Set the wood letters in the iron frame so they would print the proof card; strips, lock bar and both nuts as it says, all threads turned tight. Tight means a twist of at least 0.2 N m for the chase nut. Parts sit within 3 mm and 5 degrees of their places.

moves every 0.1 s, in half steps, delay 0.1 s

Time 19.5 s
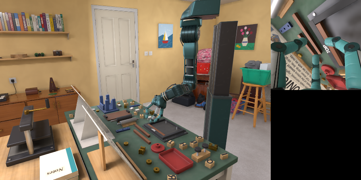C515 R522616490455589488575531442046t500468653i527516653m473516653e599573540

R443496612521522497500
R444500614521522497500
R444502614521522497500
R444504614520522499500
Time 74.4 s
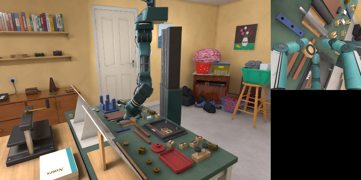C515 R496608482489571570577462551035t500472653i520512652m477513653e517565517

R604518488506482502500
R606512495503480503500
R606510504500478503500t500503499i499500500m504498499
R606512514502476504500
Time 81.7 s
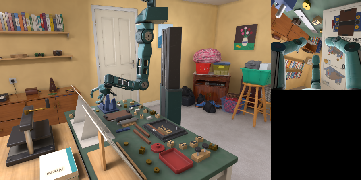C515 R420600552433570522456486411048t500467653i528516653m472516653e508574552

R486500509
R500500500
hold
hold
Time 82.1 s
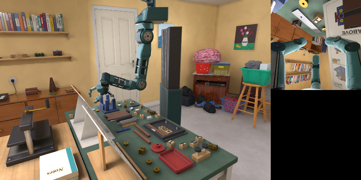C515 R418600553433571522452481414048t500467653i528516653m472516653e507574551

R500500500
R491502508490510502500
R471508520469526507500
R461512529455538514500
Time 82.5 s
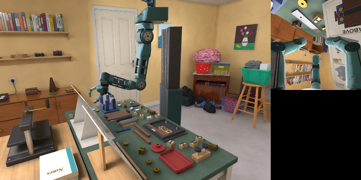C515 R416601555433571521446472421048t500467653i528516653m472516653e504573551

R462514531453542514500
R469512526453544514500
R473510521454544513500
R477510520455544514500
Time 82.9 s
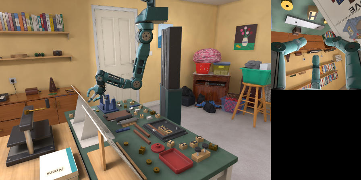C515 R409604560431570518432446450048t500467653i528516653m472516653e500572552

R478510518455546511500
R480508514455548508500
R479506511456548507500
R484506509456548504500
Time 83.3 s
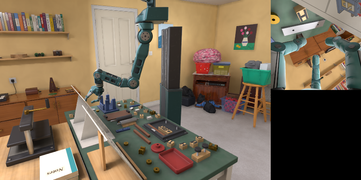C515 R404606563432571519428431501048t500467653i528516653m472516653e494571555

R488506508457548500500
R495508506457548497500
R500510506457548494500
R505512507455548490500
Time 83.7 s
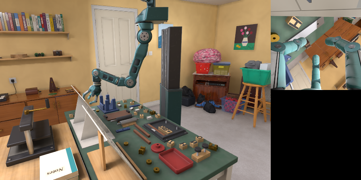C515 R403608565441578519436440547048t500467653i528516653m472516653e489570558

R509514505457546486500
R509516505457546486500
R506516505455546487500
R502514507455546490500
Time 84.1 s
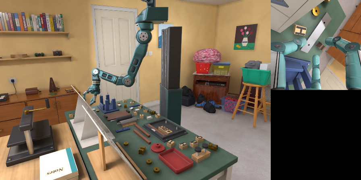C515 R405611566453587512451463579048t500467653i528516653m472516653e487569561

R499512507455546490500
R495508506455546490500
R492504503458548490500
R491502498460548488500
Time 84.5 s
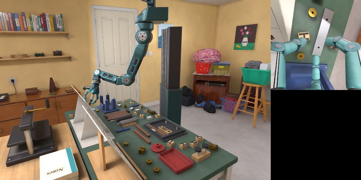C515 R404613566462592495485499599048t500467653i528516653m472516653e486568567

R495504490459548485500
R499506489461550484500
R502510486461550484500
R503514484462550482500
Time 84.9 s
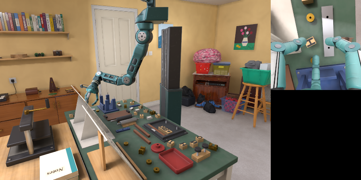C515 R404614564469593481522527594048t500467653i528516653m472516653e487568568

R506516484463550481500
R506516487468544482500
R504516490474536487500
R502512494484524491500
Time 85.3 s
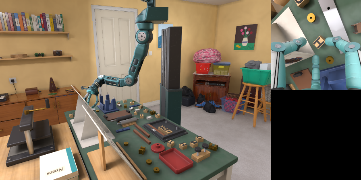C515 R405617561472591469551541575048t500467653i528516653m472516653e490569567

R503504497493512496500
hold
R500500500
hold
R499506499t500502499i497498499m503498499
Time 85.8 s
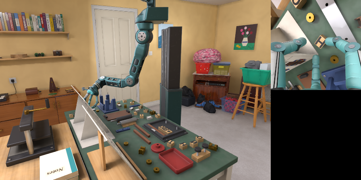C515 R405618560472590466558544568048t500467653i528516653m472516653e492570567

R497514497500504500500t500506498i492495497m509495497
R497520495500506500500t500502500i497498499m503498499
R497522495t500506499i493496498m507496498
R495522493t500499501i503502501m496502501
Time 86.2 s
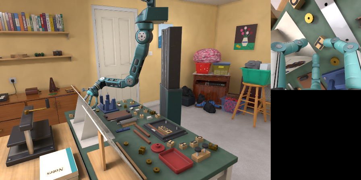C515 R404621559471590467560544567038t500471652i523513651m477513651e493570566

R494524495
R494524495t500497501
R494520495i502501501
R496514496
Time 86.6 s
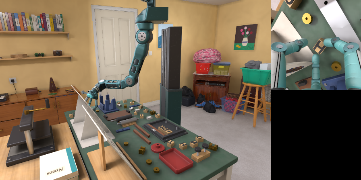C515 R403626558471590467560544567042t500470652i526515652m474515652e491570566

R499506499
hold
hold
hold
Rt500504500i496498500m503498500
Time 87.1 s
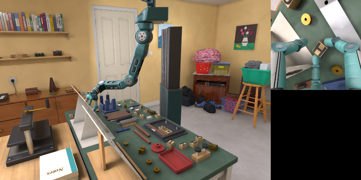C515 R403628558471590467560544567043t500470652i526515652m474515652e491569566

Rt500504499i495497499m504498499
Rt500502500i499499500m501500500
Rt500501500i498499500m501499500
Rt500506498i492495497m508496497
Rt500511496i485492493m514492494
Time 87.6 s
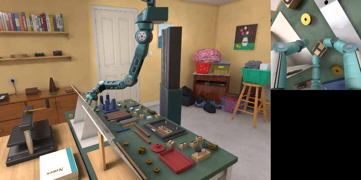C515 R403628558471590467560544567038t500473652i524514653m475514652e491569566

Rt500511495i484491492m516491493
Rt500506497i486492493m514492494
Rt500491504i501500501m501500501
hold
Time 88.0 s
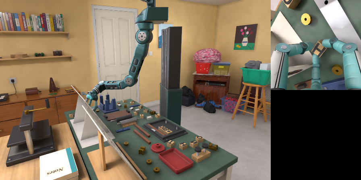C515 R403628558471590467560544567028t500484648i522513651m477513651e491569566

Rt500491504
Rm502499500
Ri499499500m503498500
R500486500
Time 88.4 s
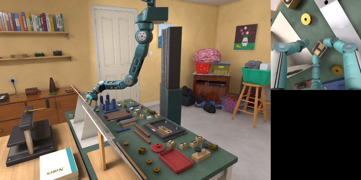C515 R403628558471590467560544567037t500474652i524514653m476514653e491569566

R500462500
R509446505i498499500m503498499
R524444516496502502500i497498499
R547444504496498502500m503498499
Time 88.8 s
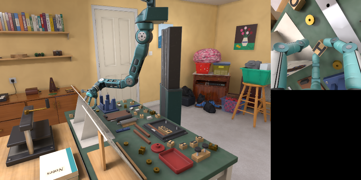C515 R403621558471590467560544567037t500474652i525514653m477514653e492570566

R572442473499488501500i496498499
R588454439503478500500
R594474418507474501500i496498499
R594492407507470501500m503498498
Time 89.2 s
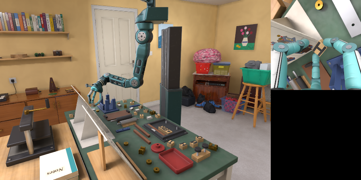C515 R419609552473590465553544572037t500474652i524514653m477513653e508574560

R589504403506470500500i495497498m504498498
R586508406506470500500
R588508407505468497500
R589508405505466494500i495497498
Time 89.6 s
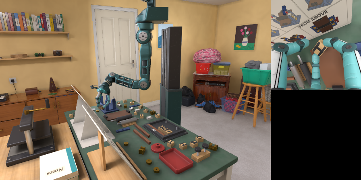C515 R438609531480591465536540584037t500474652i524514653m477513653e522574556

R591510404507466493500
R592508408508466491500
R594506412506466490500i495497498m505497498
R597506415506464490500
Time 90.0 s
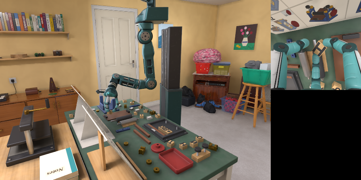C515 R456611514491594467519534592036t500474652i523513653m476514653e528574558

R601504419506464490500
R606504426505466491500
R612504434502468494500i494497498
R617504443497470497500
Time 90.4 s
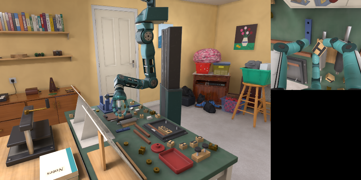C515 R480612496506596473494527596036t500474652i523513653m477513653e530573565

R622502453490472499500
R627504466484472500500
R629508481480474498500m506497498
R628514491480474498500i494496497
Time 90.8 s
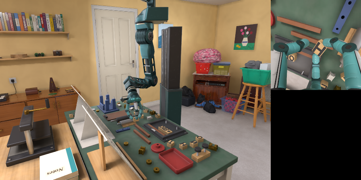C515 R506613487512594469475533591036t500474652i523513653m477513653e530571578

R627522498483472498500
R615526500489472498500
R592524504493478496500
R560518502494486498500m506496498
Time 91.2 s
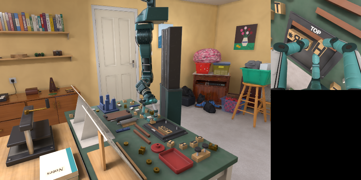C515 R531617486519591463458542581036t500474652i523513652m477513653e521569587

R528510501497492497500
hold
Rm507496498
hold
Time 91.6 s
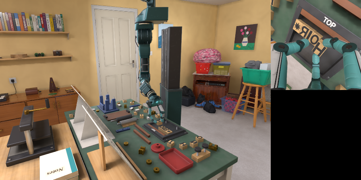C515 R537619486522590462455543578036t500474652i523513652m477514653e519568588

R500502500i493496498
R500508500
R500516500
R500522500i493496498m507496497
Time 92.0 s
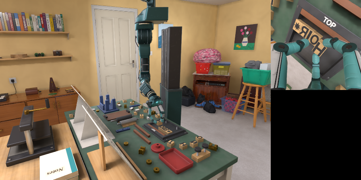C515 R537619487522590462455544578036t500474652i523513652m477513653e519568588

R500524500499502501500
R500522500m508496497
R501518499500500500500
R501510496
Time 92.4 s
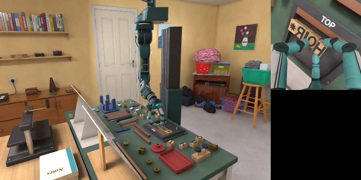C515 R537625486521590462455544578036t500474652i523513653m477513653e519569587

R504506496
hold
hold
R500500497i492495497
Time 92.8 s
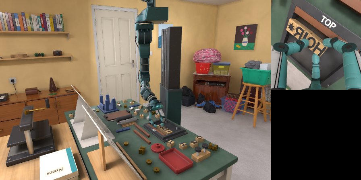C515 R537626486521590462455544578036t500474652i523513653m477513653e518569587

hold
hold
hold
Rt500494500i497498497m502499497
Ri498499497m501499497
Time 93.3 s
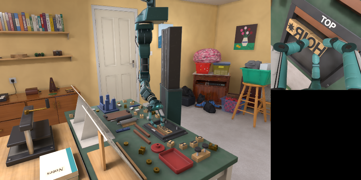C515 R537626486521590462455544578036t500474652i523513653m477513653e519569586

Ri499500498m501500498
R501500499i500500499m500500499
hold
Ri501500500m499500500
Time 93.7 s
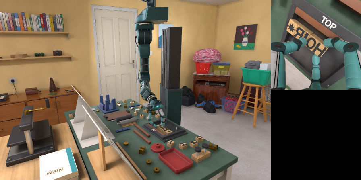C515 R537626486521590462455544578042t500468652i524514651m476514651e518569586

Ri501501500m499501500
Ri502501501m498501501
Ri502501501m498501501
Rt500498500i504502501m496502501
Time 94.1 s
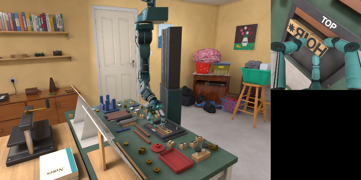C515 R537626486521590462455544578044t500468652i526515652m474515651e518569586

Rm497502501
hold
hold
R500478500i502501501
R496456502500502500500i503502501
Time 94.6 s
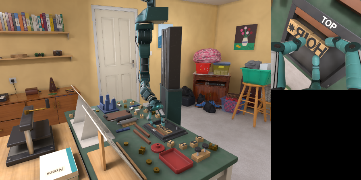C515 R537625486521590462455544578049t500466652i528516652m471517652e518569587

R477448501500508503500i502501500
R452452503500516506500i501500500
R424446502501524511500
R401438500502530515500
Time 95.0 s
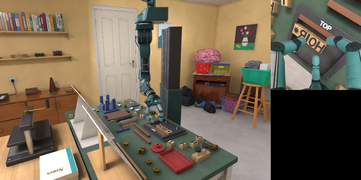C515 R532616486517590461459543580051t500466652i530517652m471517652e520568589

R391436499503534518500
R387438501504534517500
R384440501505534515500
R381442501505534515500
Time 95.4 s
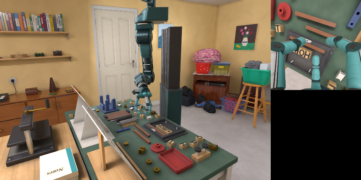C515 R507601486496592461476537590051t500466652i530517653m471517652e530569583

R381446501506532514500
R380448503506532514500
R380446503508532512500
R381446501508532512500
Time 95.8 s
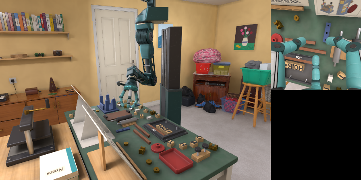C515 R482590487479592467495532594051t500466652i530517653m471517652e527573568

R380442500508530509500
R382442500508530509500
R383442503507530507500
R383444503509532505500
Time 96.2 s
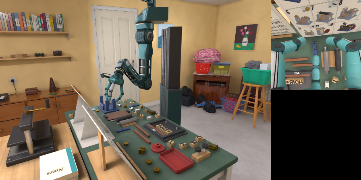C515 R459579488468592477512528595051t500466652i530517653m471517652e515574554

R380444506509532502500
R381446507509530502500
R380446509507530501500
R380446511507530498500
